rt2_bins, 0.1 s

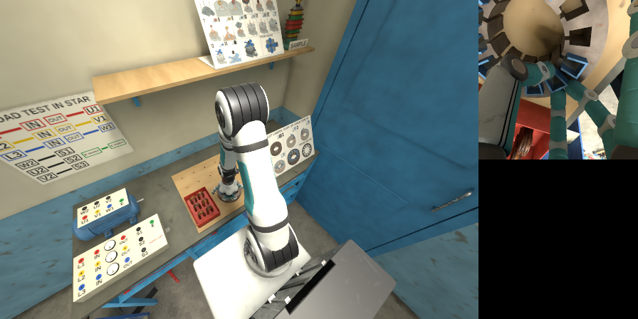R 416 -63 66, 2 0 -100, -90 44 -1, 17, tips 0 -19 147, 96 -31 142, 9 13 146, -8 12 146, -89 -29 145. Base. Camera 7 143 886, 55 -37 -75, -56 -83 0

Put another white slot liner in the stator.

0 128 128 128 128 128 128 226 128 128 128 128 128 128 128 128 128 128 128 128 128 128 128 128 128 128
